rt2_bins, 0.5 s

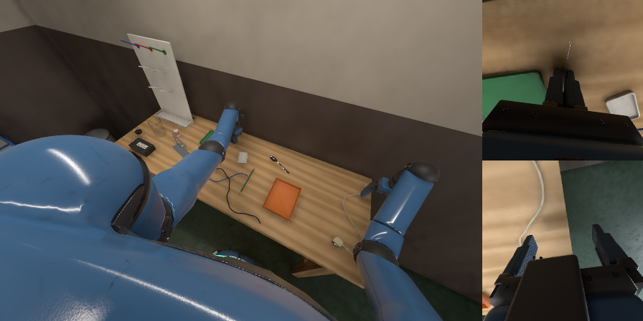R 628 -348 61, 7 -3 -100, 1 -100 3, 94. L 683 393 12, 0 0 -100, -34 -94 0, 8. Base. Camera 96 34 713, 54 28 -79, 47 -88 0

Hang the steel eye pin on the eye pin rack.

0 128 128 128 128 128 128 0 128 128 128 128 128 127 241 128 128 128
